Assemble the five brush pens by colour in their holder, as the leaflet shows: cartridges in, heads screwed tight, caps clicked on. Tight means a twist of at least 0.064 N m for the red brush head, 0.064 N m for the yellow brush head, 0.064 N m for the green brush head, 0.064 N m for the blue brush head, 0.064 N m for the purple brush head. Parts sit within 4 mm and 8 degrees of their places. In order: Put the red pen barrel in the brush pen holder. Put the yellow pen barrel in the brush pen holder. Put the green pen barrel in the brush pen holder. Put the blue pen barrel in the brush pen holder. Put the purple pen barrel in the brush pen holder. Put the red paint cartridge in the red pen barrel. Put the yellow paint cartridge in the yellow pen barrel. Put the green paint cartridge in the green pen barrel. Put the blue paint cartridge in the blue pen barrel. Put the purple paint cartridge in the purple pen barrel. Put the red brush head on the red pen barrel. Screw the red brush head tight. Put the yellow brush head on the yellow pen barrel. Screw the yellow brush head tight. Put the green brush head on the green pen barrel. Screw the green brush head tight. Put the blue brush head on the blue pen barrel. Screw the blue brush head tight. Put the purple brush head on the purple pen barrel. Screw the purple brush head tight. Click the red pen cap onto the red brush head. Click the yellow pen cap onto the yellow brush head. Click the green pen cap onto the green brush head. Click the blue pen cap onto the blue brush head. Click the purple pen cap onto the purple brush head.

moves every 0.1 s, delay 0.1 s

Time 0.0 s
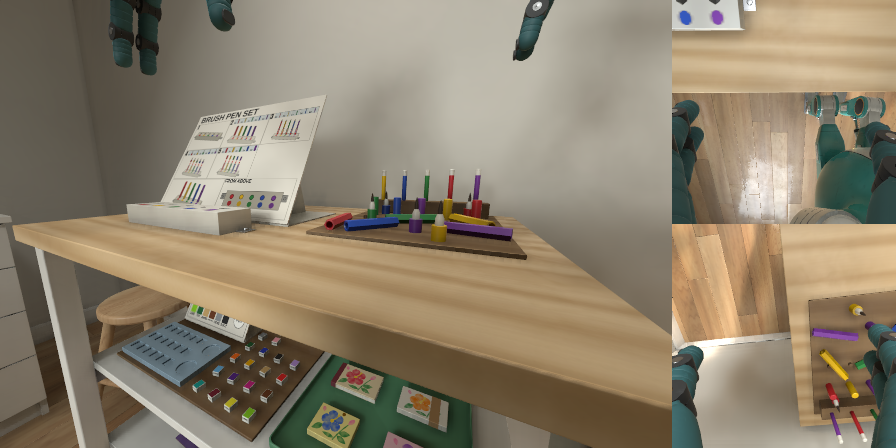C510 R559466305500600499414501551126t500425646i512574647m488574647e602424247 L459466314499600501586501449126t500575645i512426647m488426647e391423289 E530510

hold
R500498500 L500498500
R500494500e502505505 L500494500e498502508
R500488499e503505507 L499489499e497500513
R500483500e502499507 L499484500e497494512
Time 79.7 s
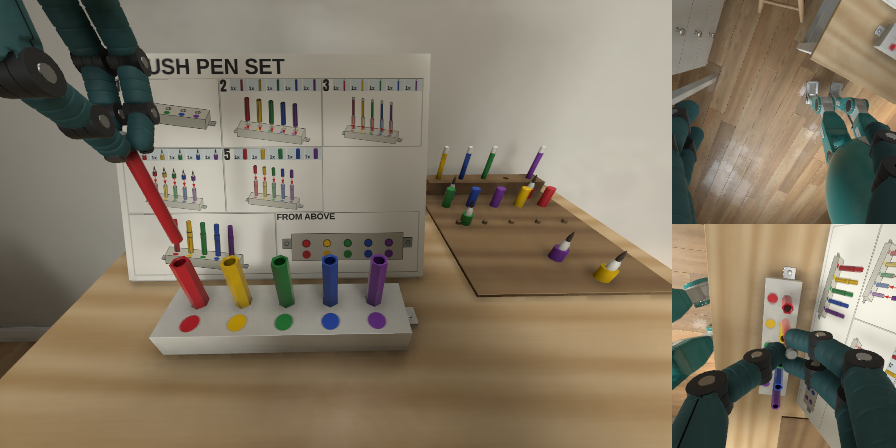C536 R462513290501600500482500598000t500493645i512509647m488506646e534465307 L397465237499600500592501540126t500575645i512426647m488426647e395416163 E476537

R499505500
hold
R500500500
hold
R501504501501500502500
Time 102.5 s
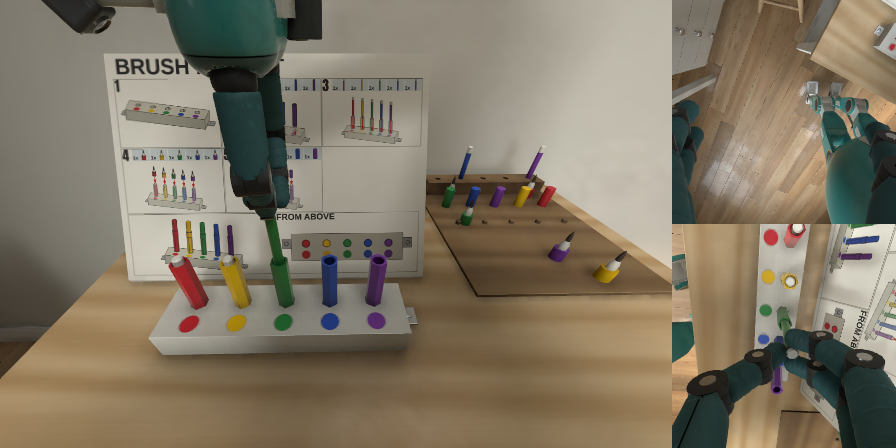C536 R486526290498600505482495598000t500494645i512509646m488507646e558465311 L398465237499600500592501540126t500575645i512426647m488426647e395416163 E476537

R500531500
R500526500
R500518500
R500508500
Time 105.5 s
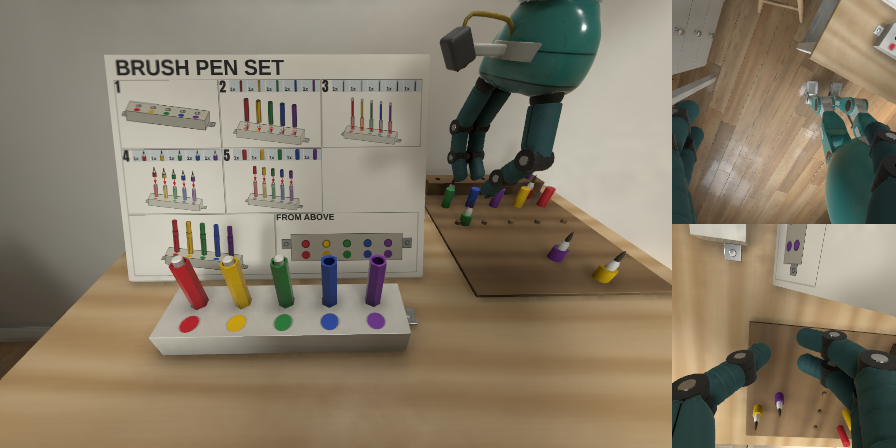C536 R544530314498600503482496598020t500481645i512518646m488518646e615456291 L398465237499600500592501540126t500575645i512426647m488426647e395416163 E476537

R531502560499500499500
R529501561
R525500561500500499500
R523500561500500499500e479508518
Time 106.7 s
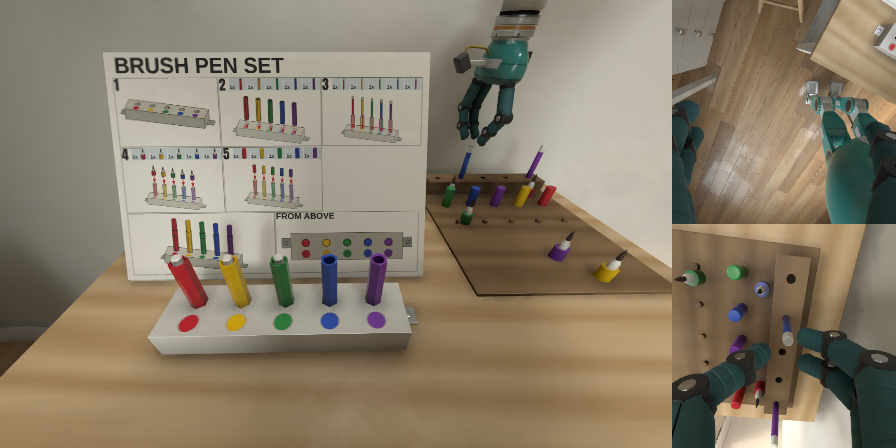C536 R570536369500600500482500598020t500481645i512518646m488518646e601465302 L398465237499600500592501540126t500575645i512426647m488426647e394416163 E476537

R499507500
R499514500
R499514500499500500500
R499509500
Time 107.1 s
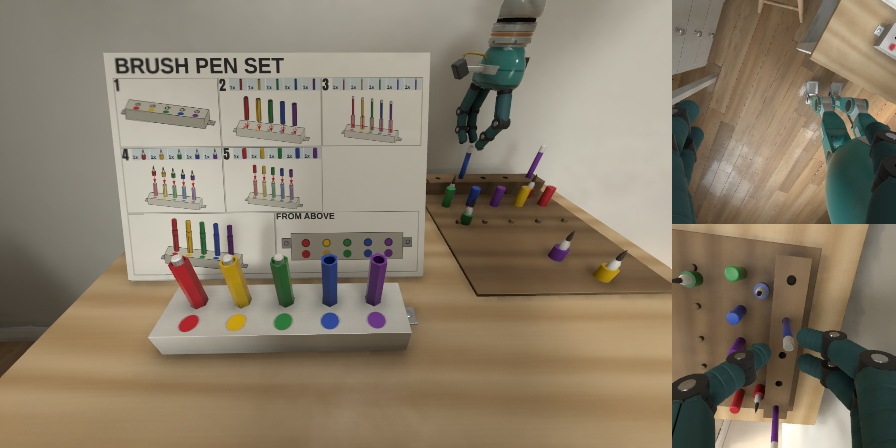C536 R569539369500600501482499598020t500481645i512518646m488518646e601467302 L398465237499600500592501540126t500575645i512426647m488426647e394416163 E476537

R499505500
hold
hold
hold
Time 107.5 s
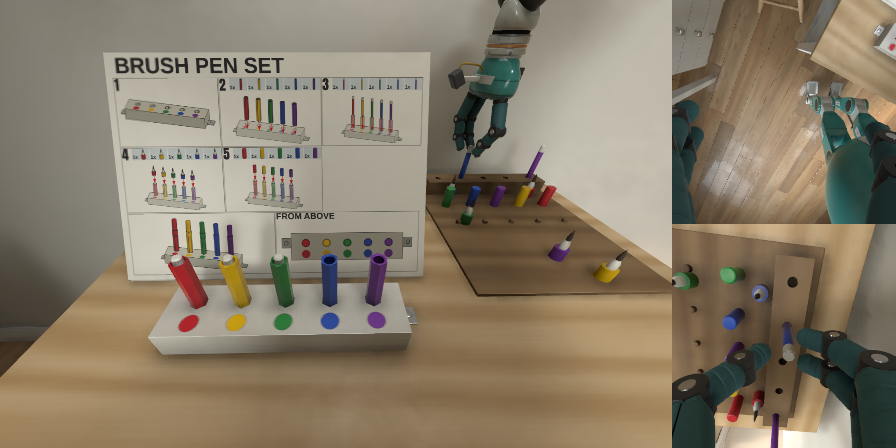C536 R569541369500600500482500598020t500481645i512518646m488518646e600468302 L398465237499600500592501540126t500575645i512426647m488426647e394416163 E476537

R501500500t500504500i500496500m500496500
R502500500
Rt500504500i500495500m500496500
Rt500504500i500495500m500496500
Rt500504500i500495500m500496500
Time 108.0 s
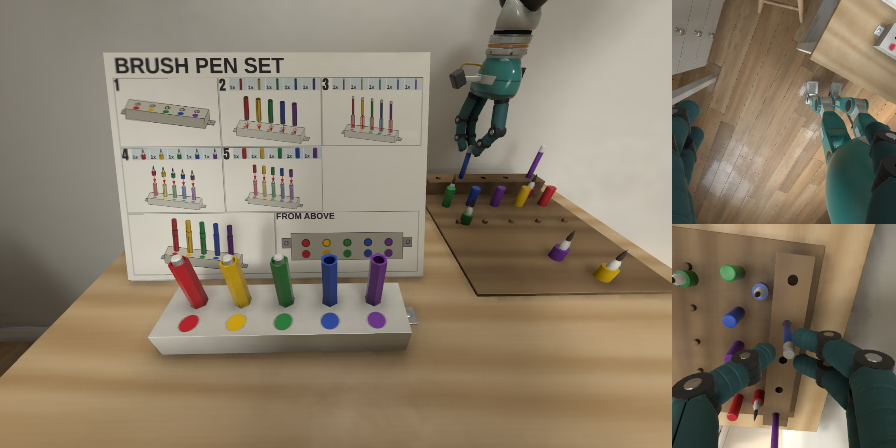C536 R570541369500600500482500598012t500485645i512514646m488514646e600468302 L398465237499600500592501540126t500575645i512426647m488426647e394416163 E476537

Rt500504500i500495500m500496500
Rt500504500i500495500m500496500
Rt500504500i500495500m500496500
Rt500504500i500495500m500496500
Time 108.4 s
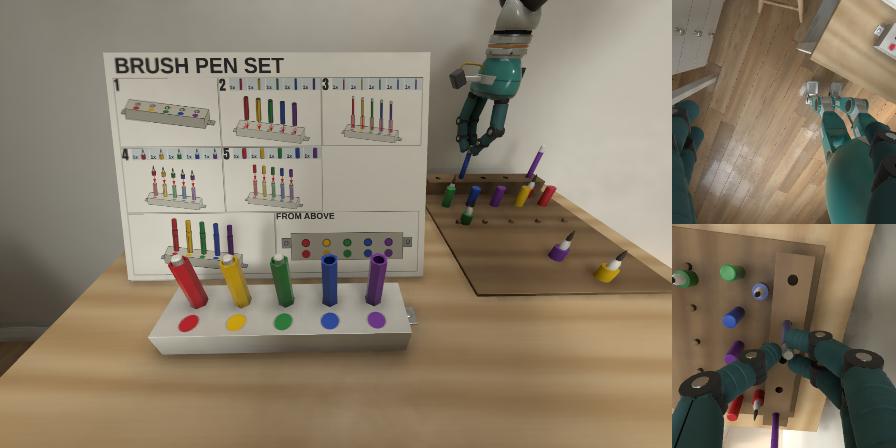C536 R570541369500600500482500598002t500490645i512508647m488510646e600468302 L398465237499600500592501540126t500575645i512426647m488426647e394416163 E476537

Rt500499500m500496500
Rt500501500i500499500m500499500
R500499500t500502499i500499499m500499499
R500491500t500504499i500498499m500499499
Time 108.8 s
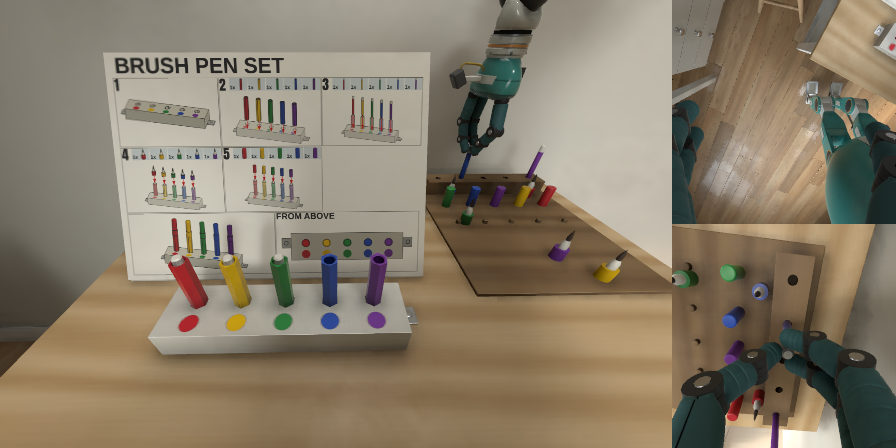C536 R570541369500600500482500598000t500490646i512505647m488508647e600468302 L398465237499600500592501540126t500575645i512426647m488426647e394416163 E476537

R500482500
R500477499
R499475498
R497469495
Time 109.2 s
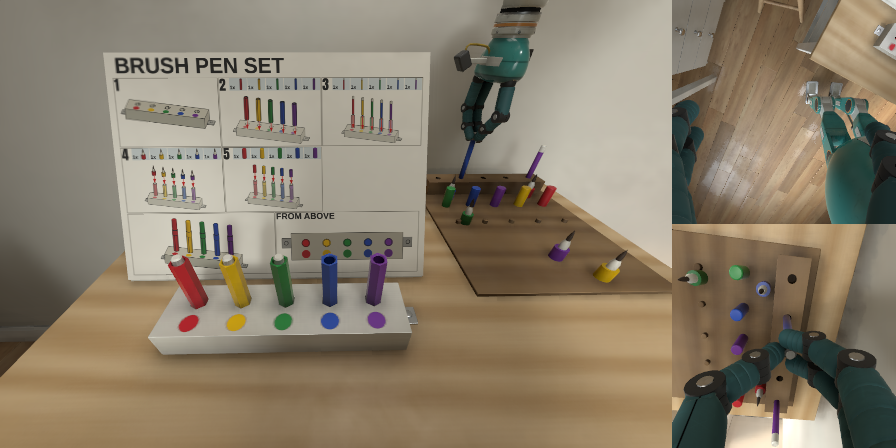C536 R570535369500600500482500598000t500492645i512504646m488508647e601466302 L398465237499600500592501540126t500575645i512426647m488426647e394416163 E476537

R493463488e509479493
R485467472
R477476457
R473486449
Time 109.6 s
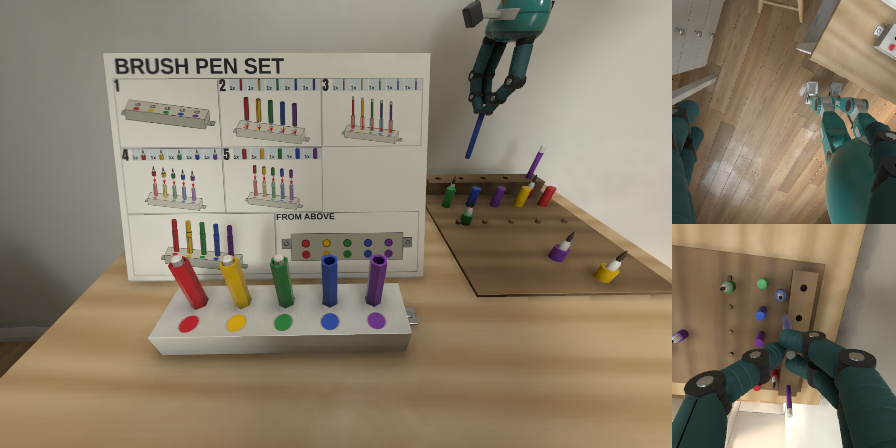C536 R565520360500600500482500598000t500492645i512504646m488508647e605458299 L398465237499600500592501540126t500575645i512426647m488426647e395416163 E476537

R471489446
R471492445499500500500
R470492445
R470494446499500500500e501491497
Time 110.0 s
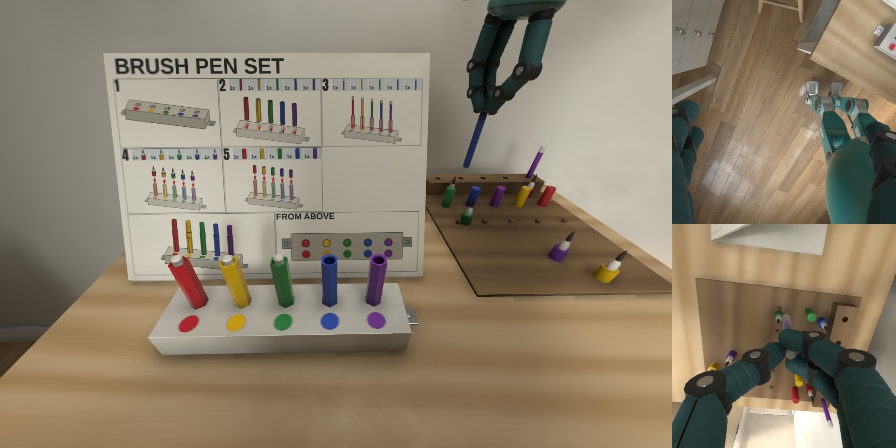C536 R552515337500600501482499598000t500492645i512504646m488508647e612453293 L398465237499600500592501540126t500575645i512426647m488426647e395416163 E476537

R469495446
R465495449
R460497452499500499500
R454496458
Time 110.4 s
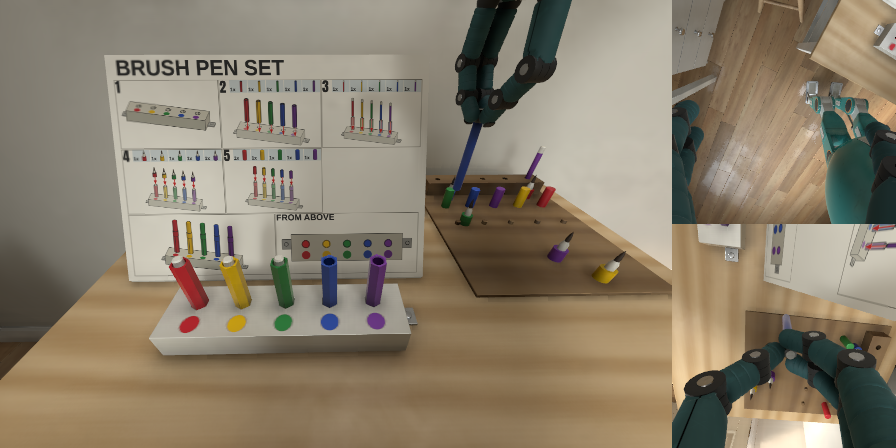C536 R538513315501600501482499598000t500492645i512504646m488508647e611451294 L398465237499600500592501540126t500575645i512426647m488426647e395415163 E476537

R450496464
R447496468
R445497470e443501523
R446498472
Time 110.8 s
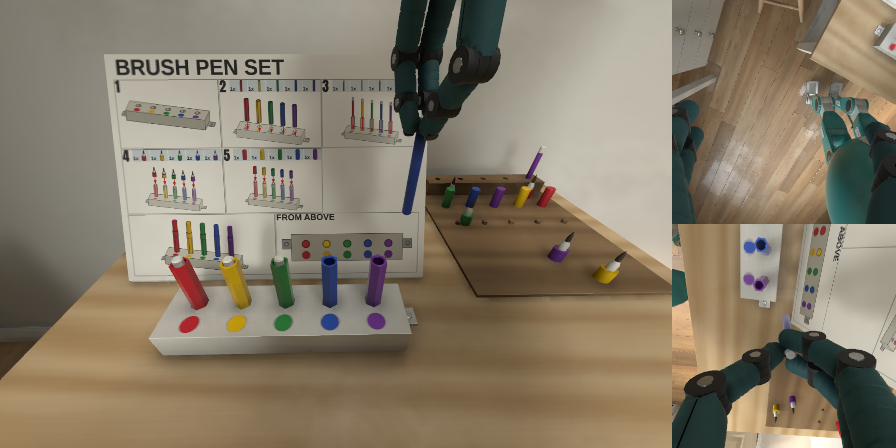C536 R516512299502600501482500598000t500492645i512504646m488508647e593453304 L398465237499600500592501540126t500575645i512426647m488426647e395415163 E476537

R453500475
R468507483
R484515492
R495512498
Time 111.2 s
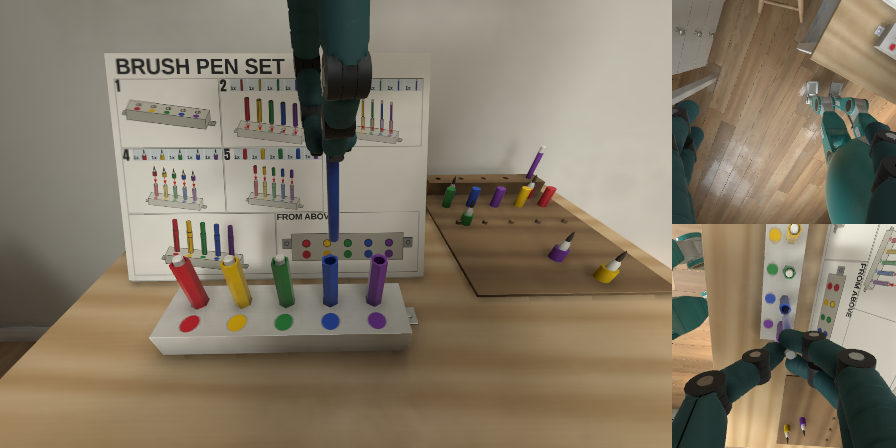C536 R500512291502600501482500598000t500492645i512504646m488508647e571454310 L398465237499600500592501540126t500575645i512426647m488426647e395416163 E476537

hold
hold
hold
R501504500
R501508500501500499500
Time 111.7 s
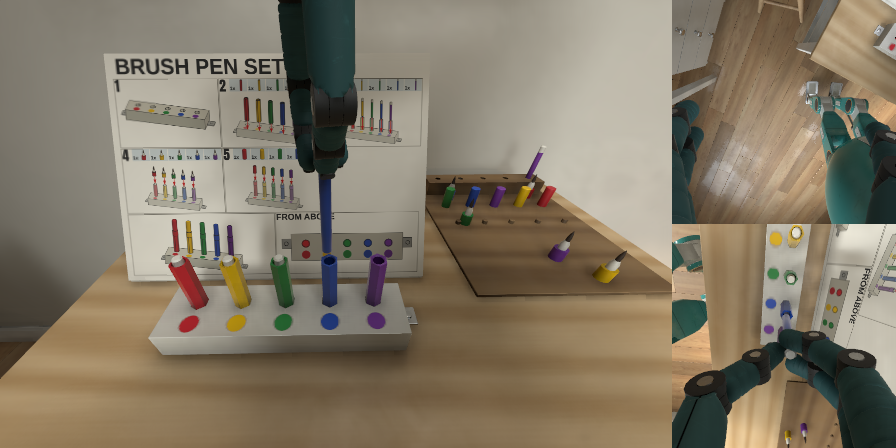C536 R498515290502600500482500598000t500492645i512504646m488508647e569456311 L397465237499600500592501540126t500575645i512426647m488426647e395416163 E476537

R501510500
R500510500
R500514500
R500519500
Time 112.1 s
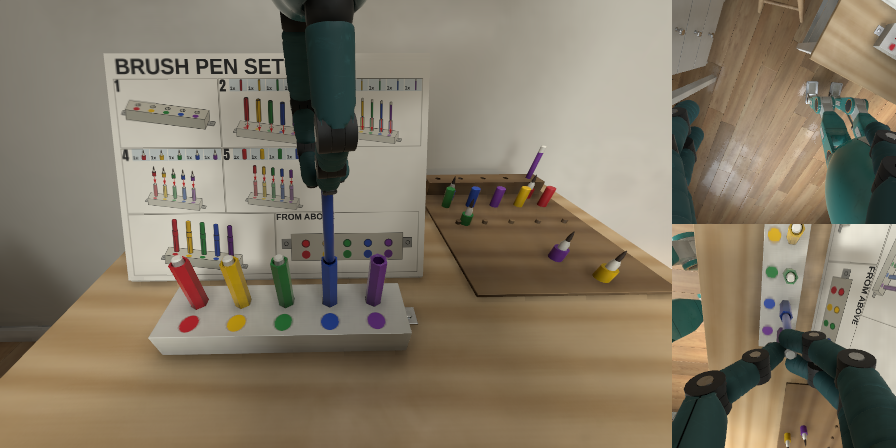C536 R499519290502600501482499598000t500492645i512504646m488508647e569458311 L397465237499600500592501540126t500575645i512426647m488426647e395416163 E476537

R500524500
R499527500
R500528500
R500528500
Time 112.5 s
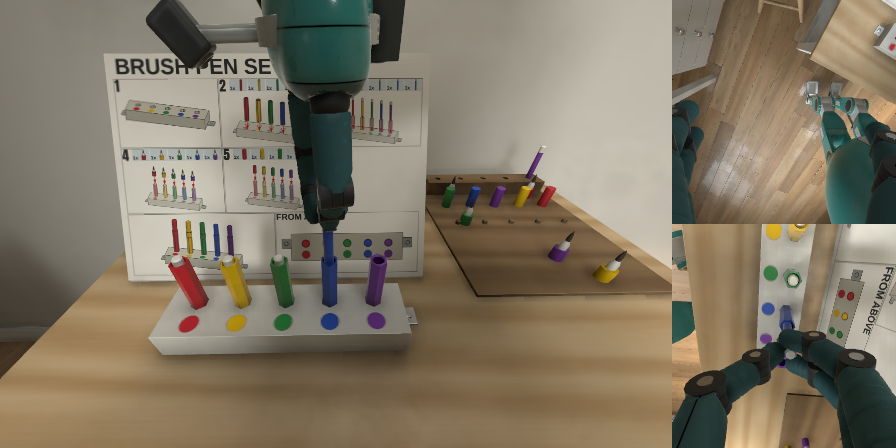C536 R499529290503600501482499598000t500492645i512504646m488508647e568464311 L398465237499600500592501540126t500575645i512426647m488426647e395416163 E476537

R500522500
R500516500
R500508501
hold
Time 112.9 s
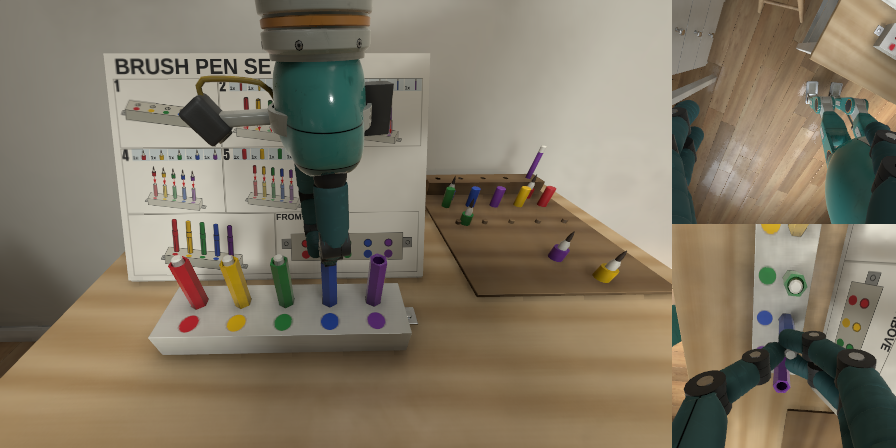C536 R499539290502600501482499598000t500492645i512504646m488508647e568470311 L398465237499600500592501540126t500575645i512426647m488426647e395416163 E476537

hold
hold
Rt500501500i500501500
Rt500496500i500506500m500503500
Rt500491500i500512500m500508500
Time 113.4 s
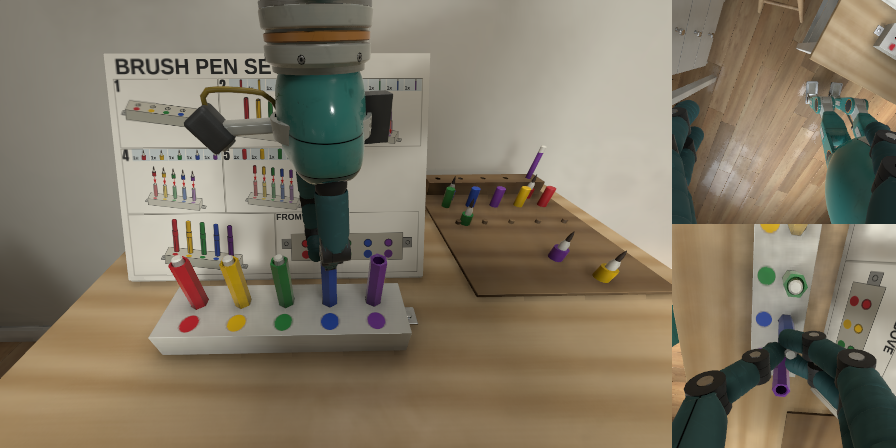C536 R499539291502600501482499598000t500492645i512504646m488508647e568470311 L398465237499600500592501540126t500575645i512426647m488426647e395416163 E476537

Rt500489500i500513500m500509500
Ri500511500m500508500
Ri500505500
Rt500499500m500502500
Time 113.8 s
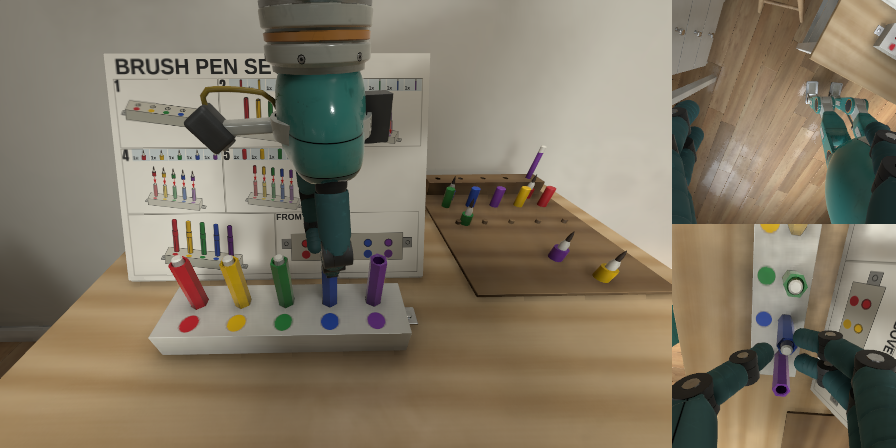C536 R499539291502600501482499598018t500482645i512517646m488517646e568470311 L398465237499600500592501540126t500575645i512426647m488426647e395416163 E476537

hold
R500493500
R500482499
R508476503e510481500
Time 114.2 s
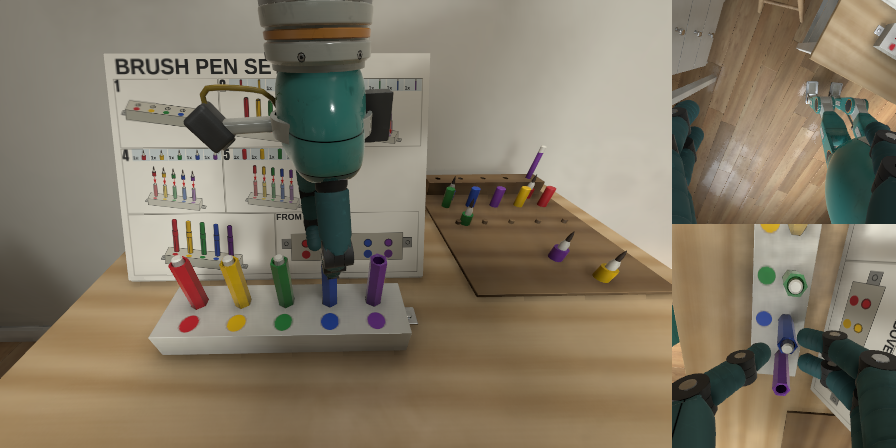C536 R499538291502600501482499598021t500481645i512518646m488518646e568470311 L398465237499600500592501540126t500575645i512426647m488426647e395416163 E476537

R522477509
R538485515
R551495520
R558501525
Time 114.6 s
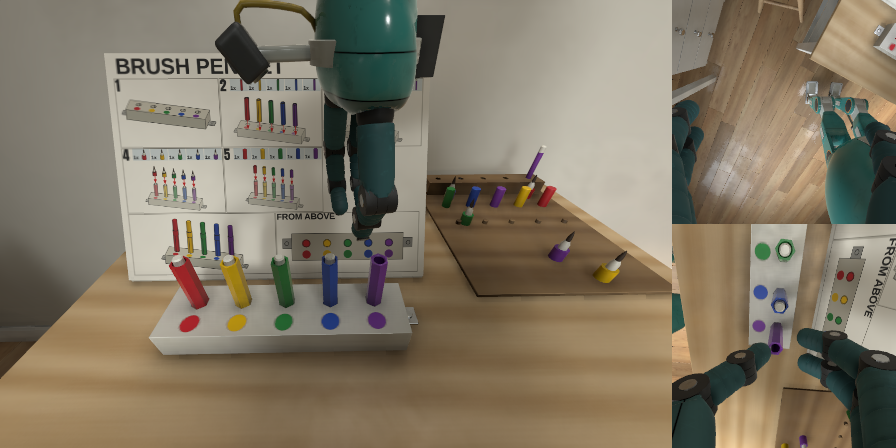C536 R508529294502600501482499598021t500481645i512518646m488518646e579462310 L398465237499600500592501540126t500575645i512426647m488426647e395416163 E476537

R560502529500500500500
R557503532
R554503536
R552504540500500500500
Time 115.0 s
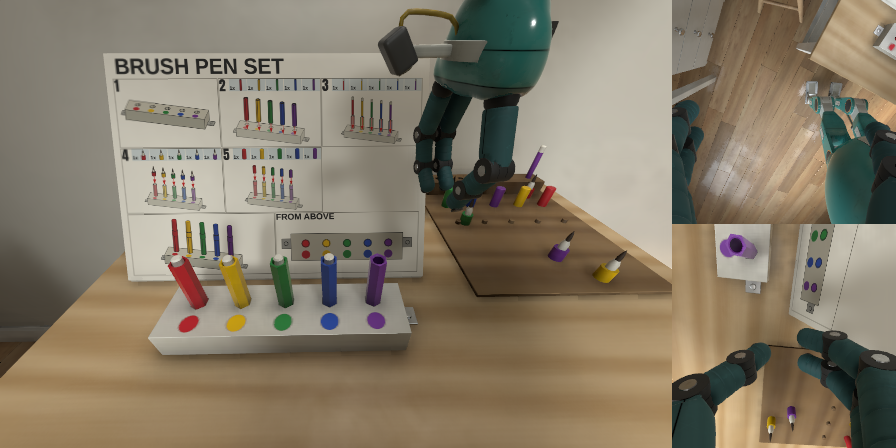C536 R532530306502600501482499598021t500481645i512518646m488518646e605458299 L398465237499600500592501540126t500575645i512426647m488426647e394416163 E476537

R549504543e527488477
R547504544
R545504546500500500500
R546505546
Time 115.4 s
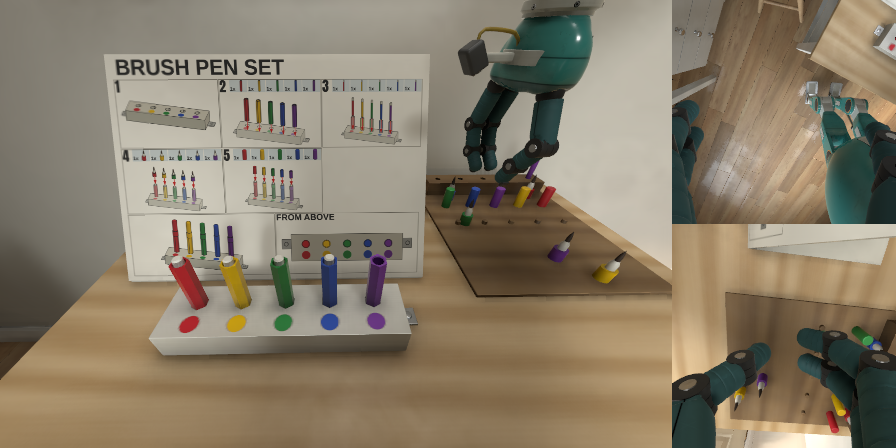C536 R554532324501600501482499598021t500481645i512518646m488518646e617454289 L398465237499600500592501540126t500575645i512426647m488426647e395415163 E476537

R546502546
R548499546501499501500
R549498543
R550497542
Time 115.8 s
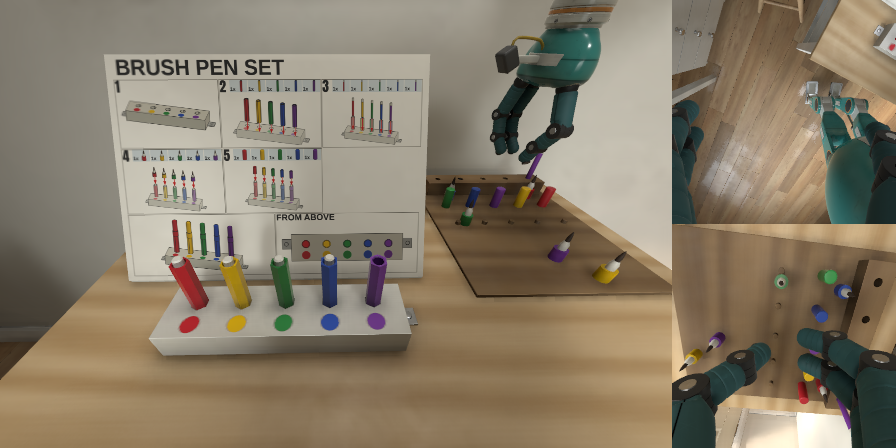C536 R574533343500600500482500598021t500481645i512518646m488518646e619455287 L397465237499600500592501540126t500575645i512426647m488426647e395416163 E476537

R549496541e492505509
R549497540e487507513
R546499537
R537503529
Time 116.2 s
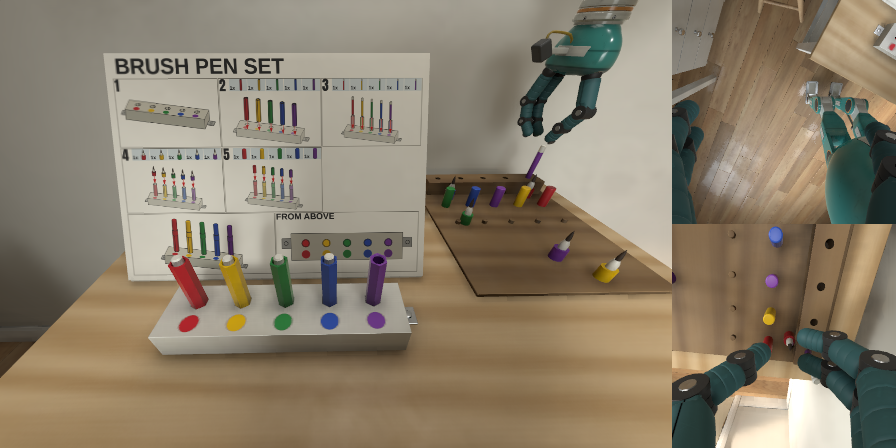C536 R596532361500600500482500598021t500481645i512518646m488518646e616458291 L397465237499600500592501540126t500575645i512426647m488426647e395416163 E476537

R522515517
R509517508
R502510503
hold
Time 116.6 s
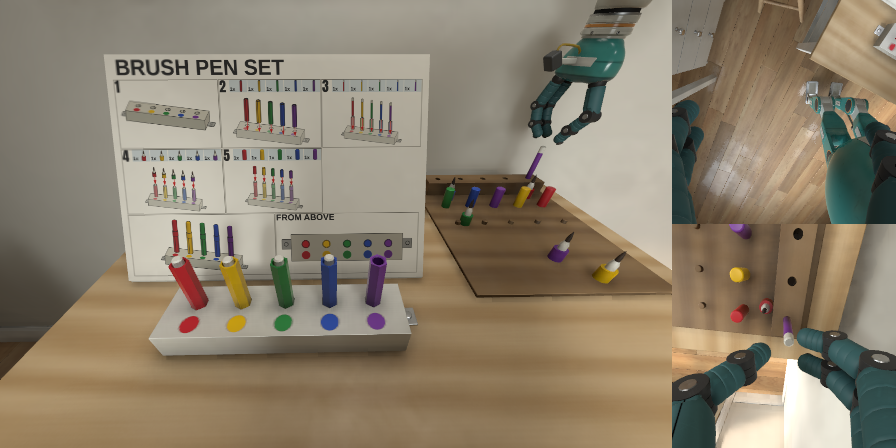C536 R607536369499600500481500598021t500481645i512518646m488518646e610464296 L397465237499600500592501540126t500575645i512426647m488426647e395416163 E476537

hold
hold
R500507499
R500513499
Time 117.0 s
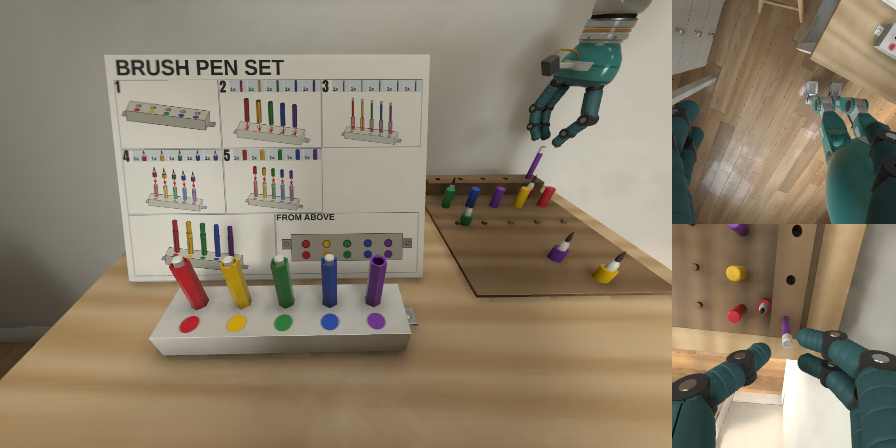C536 R607537369500600500481500598021t500481645i512518646m488518646e610464296 L398465237499600500592501540126t500575645i512426647m488426647e395416163 E476537

R500513499
R500509500
R500505500
hold
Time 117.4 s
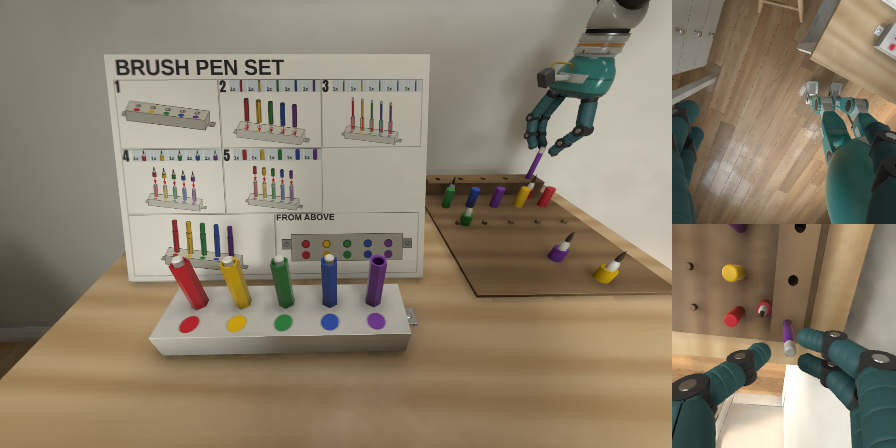C536 R607541369500600500481500598021t500481645i512518646m488518646e610466296 L398465237499600500592501540126t500575645i512426647m488426647e395416163 E476537

hold
Rt500504500i500497500m500496500
Rt500505500i500496500m500495500
Rt500505500
Rt500505500i500496500m500495500
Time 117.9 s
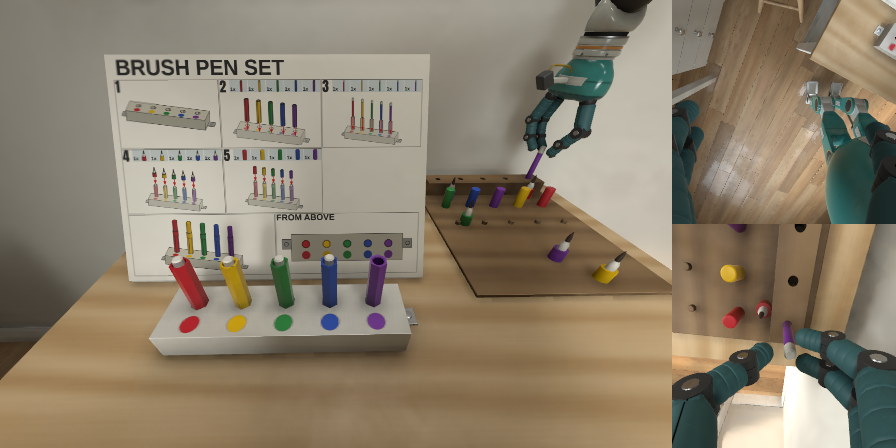C536 R607542369500600500481500598016t500484645i512516646m488516647e610467296 L398465237499600500592501540126t500575645i512426647m488426647e395416163 E476537

Rt500505500i500496500m500495500
Rt500505500i500496500m500495500
Rt500505500i500496500m500495500
Rt500505500i500496500m500495500
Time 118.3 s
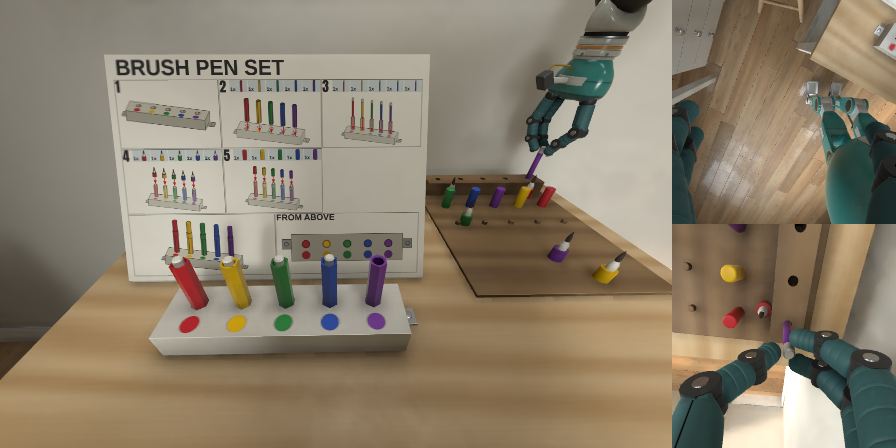C536 R607542369500600500481500598005t500490646i512512646m488510647e610467296 L398465237499600500592501540126t500575645i512426647m488426647e395416163 E476537

Ri500496500m500495500
Rt500499500i500495500
Ri500495500
Rt500504499i500499499m500498499
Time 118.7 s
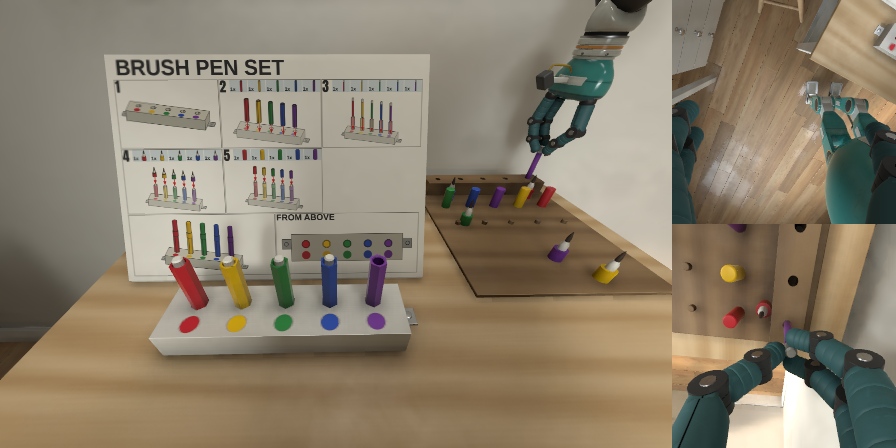C536 R607542369500600500481500598000t500492646i512509647m488506647e610467296 L398465237499600500592501540126t500575645i512426647m488426647e395416163 E476537

R500499500t500505498i500499499
R500491500t500505498
R500481500
R500474500m500498499
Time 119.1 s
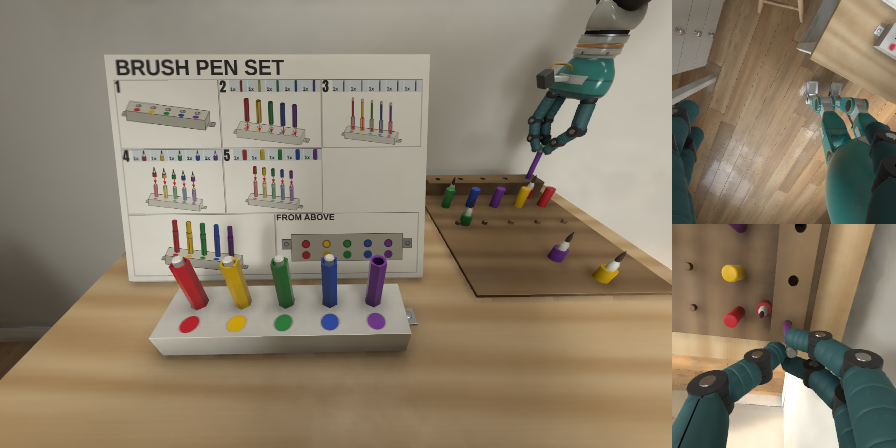C536 R607540369500600500481500598000t500493645i512509647m488505647e610466296 L398465237499600500592501540126t500575645i512426647m488426647e395416163 E476537

R498472498
R490466493
R479464484
R464474473e516477484
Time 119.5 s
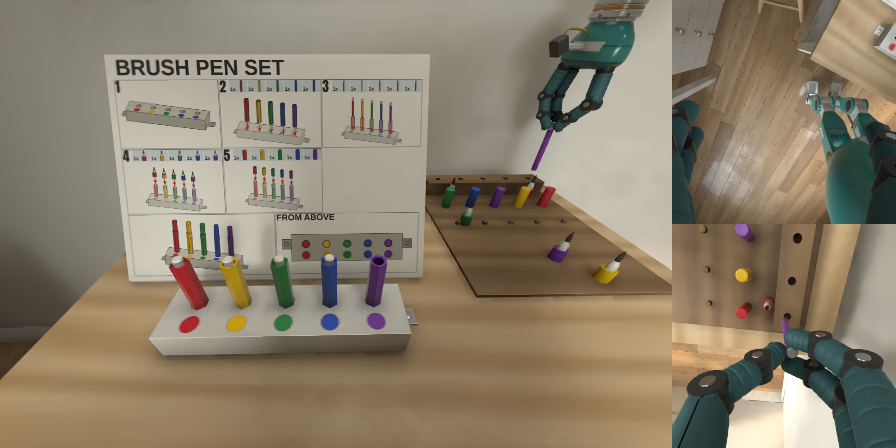C536 R605528368500600501481499598000t500494645i512509647m488505646e613460294 L398465237499600500592501540126t500575645i512426647m488426647e395416163 E476537

R453489464499500500500e515481483
R447497459
R446498458
R447497458
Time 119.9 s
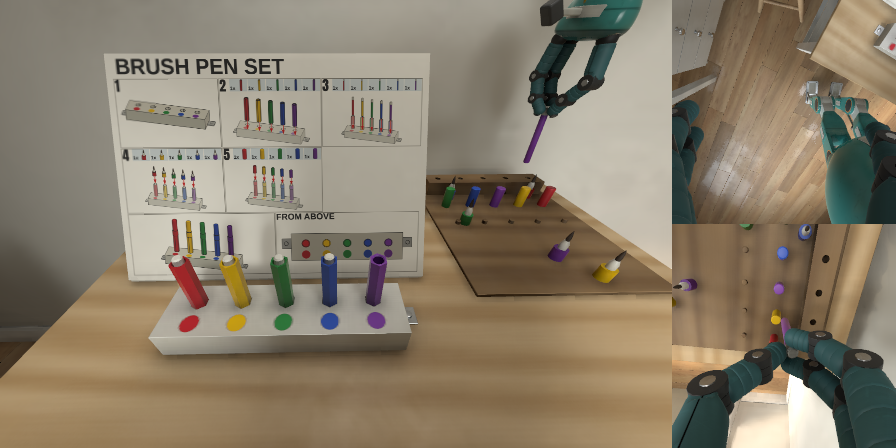C536 R587521354501600501481500598000t500494645i512509647m488504646e619452287 L397465237499600500592501540126t500575645i512426647m488426647e395416163 E476537

R448496458
R448495458
R448494457
R448493456e488498511
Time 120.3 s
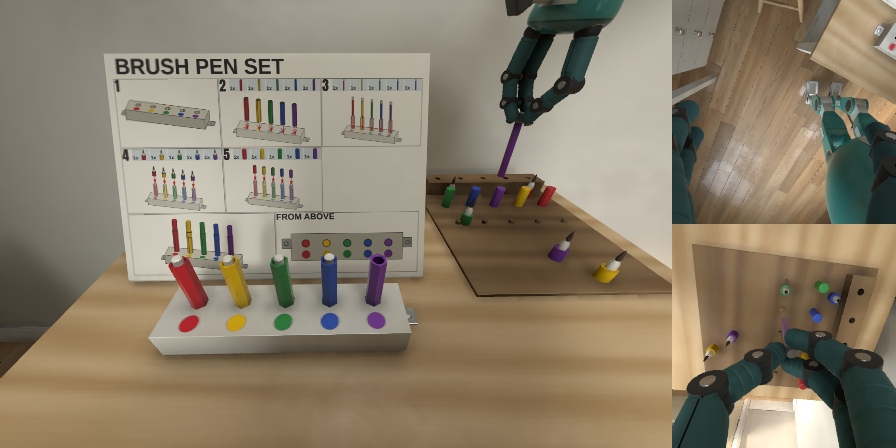C536 R564519336501600501482499598000t500494645i512509647m488504646e619450286 L398465237499600500592501540126t500575645i512426647m488426647e395416163 E476537

R449492456e482497515
R450491456
R450491457
R449492456
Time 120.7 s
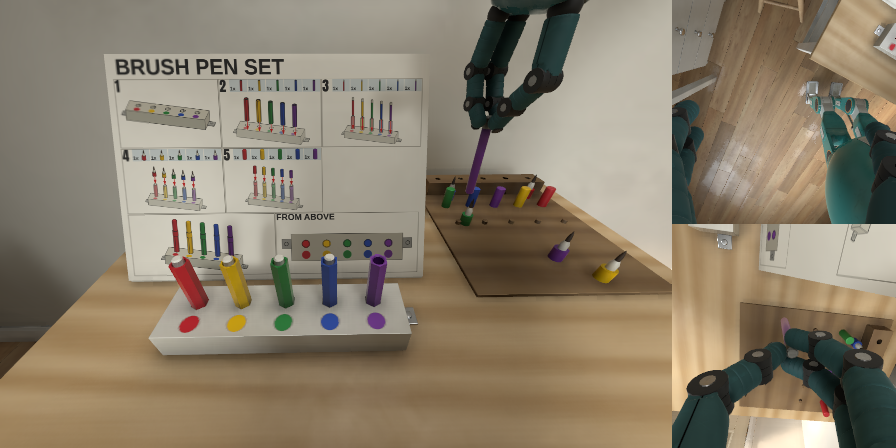C536 R542515317501600501481499598000t500494645i512509647m488504646e612449292 L398465237499600500592501540126t500575645i512426647m488426647e395415163 E476537

R449492456
R451493457e452498524
R455495461499501500500e450498521
R468505472
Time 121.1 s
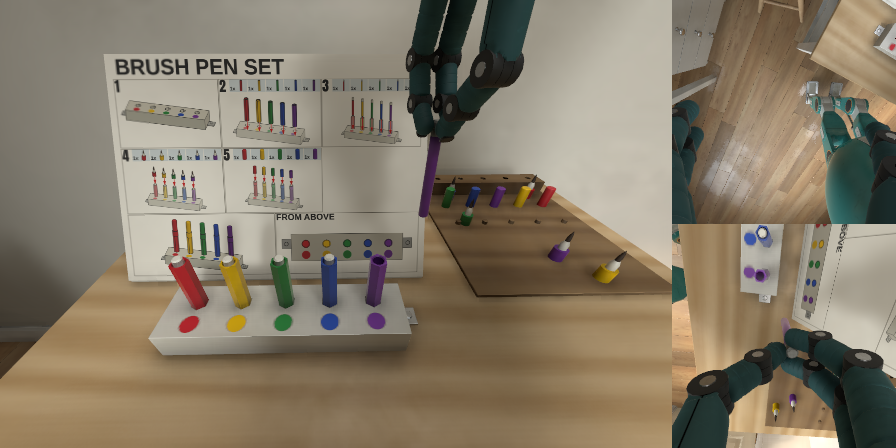C536 R520512299501600501481499598000t500494645i512509647m488504646e595450303 L398465237499600500592501540126t500575645i512426647m488426647e395416163 E476537

R483513485
R495512494
hold
hold
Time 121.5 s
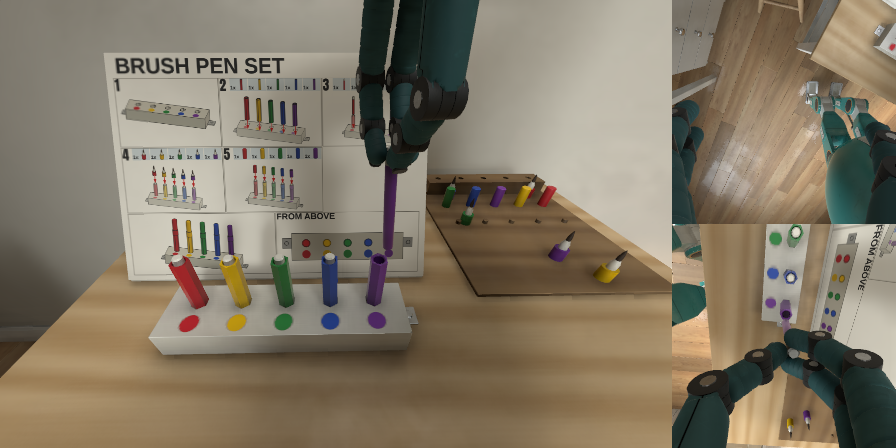C536 R511515291501600500482500598000t500494645i512508647m488504646e583452308 L397465237499600500592501540126t500575645i512426647m488426647e395416163 E476537

hold
R500501500501499502500
R500503499502499504500
R501504498503500505500
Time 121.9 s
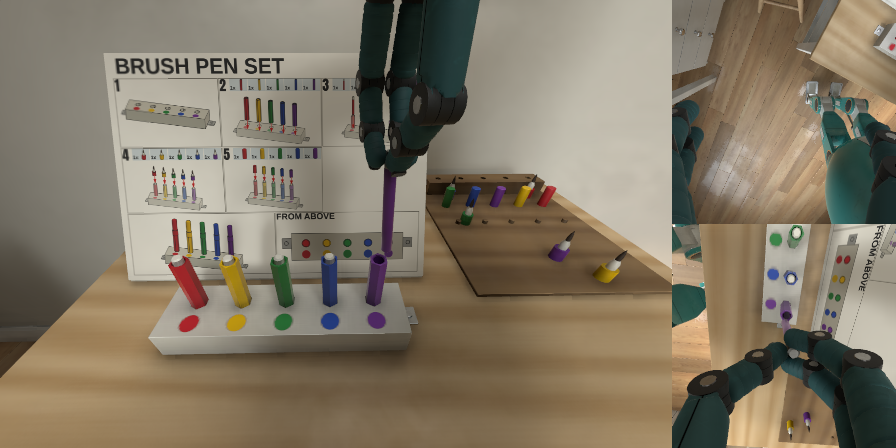C536 R511515290500600500482500598000t500494645i512508647m488504646e584452308 L398465237499600500592501540126t500575645i512426647m488426647e395416163 E476537

R501505498503500505500
R501507499502500503500
R500509500
R500513500
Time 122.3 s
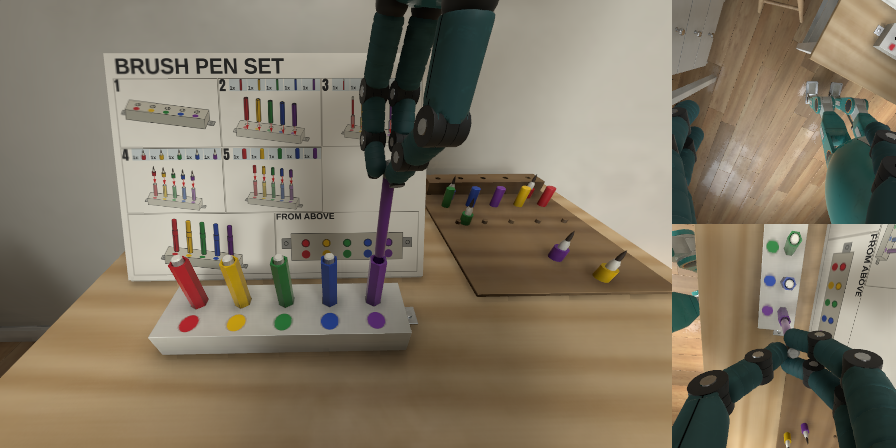C536 R512518290493600505482494598000t500494645i512508647m488504646e587454307 L398465237499600500592501540126t500575645i512426647m488426647e395416163 E476537

R500518500
R500523500
R500528501
R500530500
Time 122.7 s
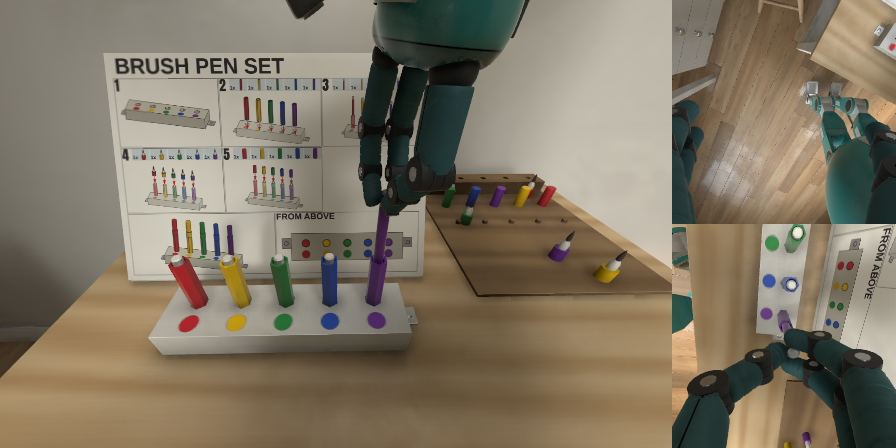C536 R512525290494600505482494598000t500494645i512508647m488504646e587458308 L398465237499600500592501540126t500575645i512426647m488426647e395416163 E476537

R500529500
R500523500
R500516500
R500508500
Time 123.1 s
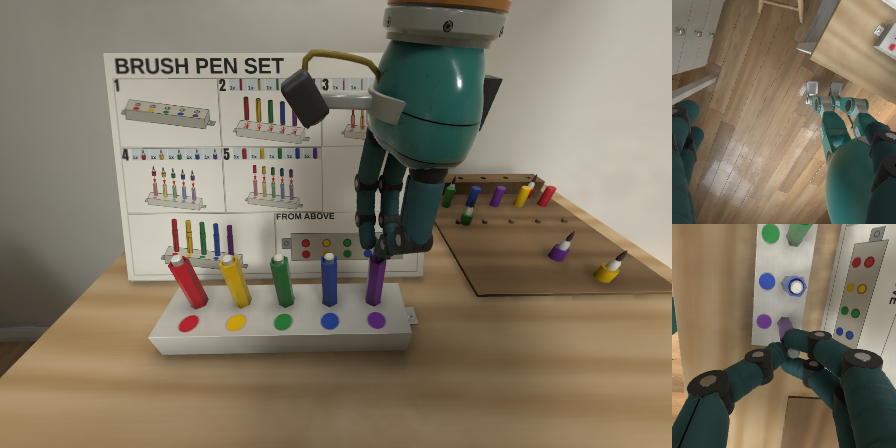C536 R511537290494600504482495598000t500494645i512508647m488504646e586466308 L398465237499600500592501540126t500575645i512426647m488426647e395416163 E476537

hold
hold
hold
Rt500501500i500500499m500501500
Rt500494501i500505500m500507501
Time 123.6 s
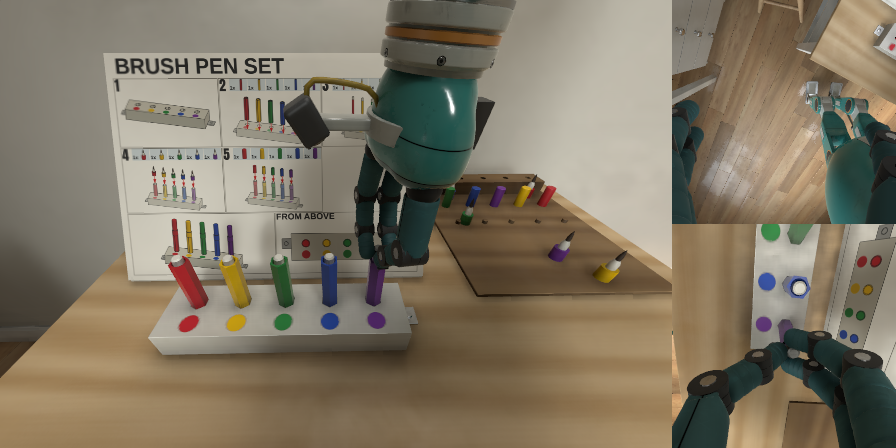C536 R511539290493600505482494598000t500494645i512508647m488504646e586467308 L398465237499600500592501540126t500575645i512426647m488426647e395416163 E476537

R500500500t500487500i500510500m500513500
Rt500485500i500511500m500514500
Ri500510500m500514500
hold
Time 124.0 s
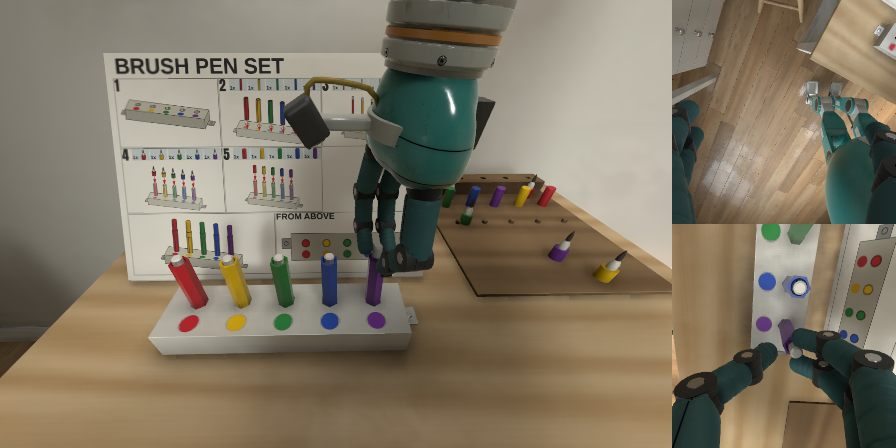C536 R511539290493600505482494598010t500486645i512514646m488512646e586467308 L398465237499600500592501540126t500575645i512426647m488426647e395416163 E476537

Ri500502500m500503500
Rm500499500
R500494500i500499500
R500482500
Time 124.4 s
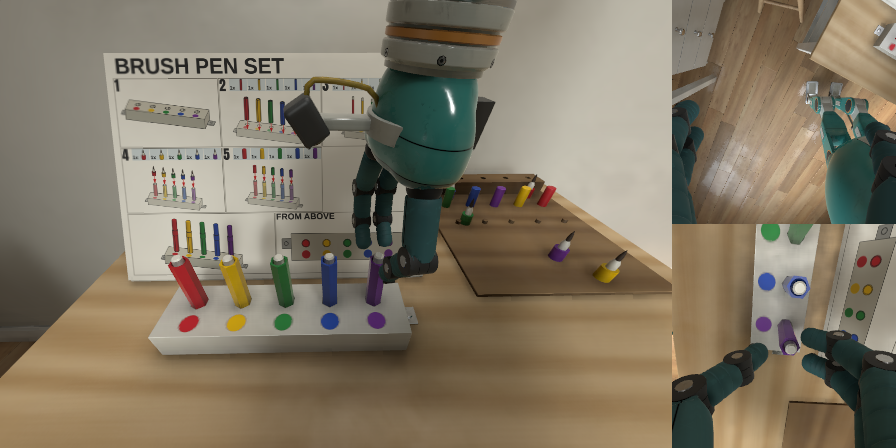C536 R511539290493600505482494598026t500479645i512521646m488522646e586467308 L398465237499600500592501540126t500575645i512426647m488426647e395416163 E476537

R507477504e510480497
R520480512
R535489522
R546500530500500499500
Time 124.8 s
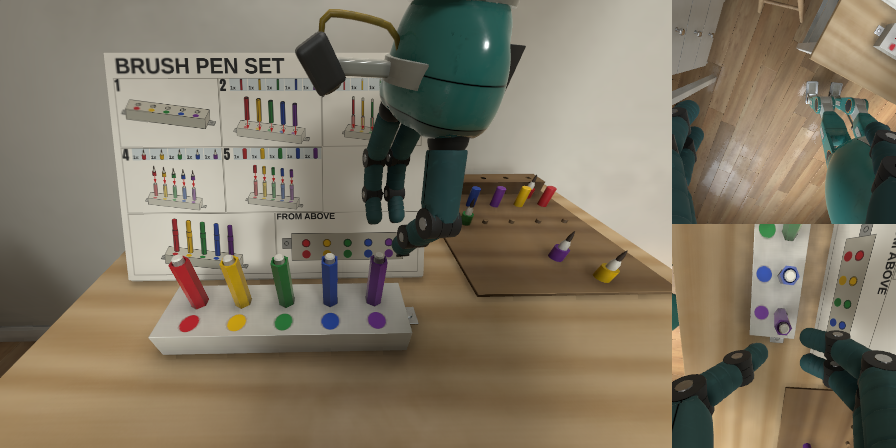C536 R515531292493600505482494598025t500478645i512520646m488520646e591460306 L397465237499600500592501540126t500575645i512426647m488426647e395416163 E476537

R551508536499500499500
R550510539499500499500
R549510542499500498500
R546511545
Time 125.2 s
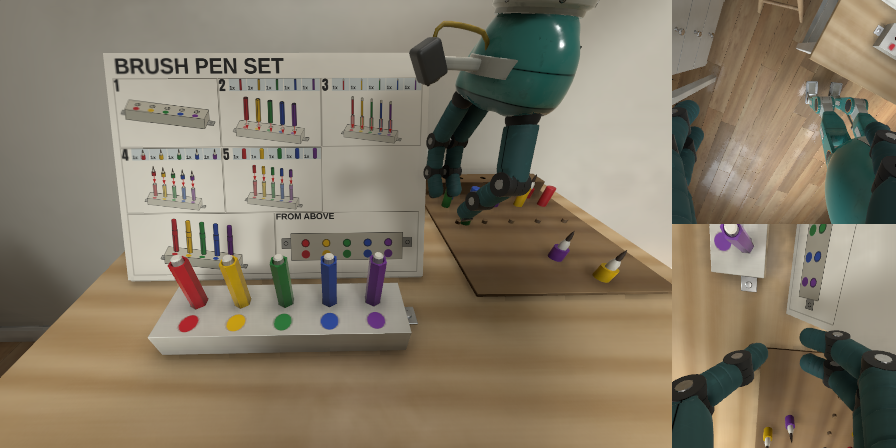C536 R536533306494600503482496598025t500478645i512520646m488520646e611456295 L398465237499600500592501540126t500575645i512426647m488426647e394416163 E476537

R544512547499500498500
R544512547e508498492
R545510545500500498500e505498495
R547508543500500498500
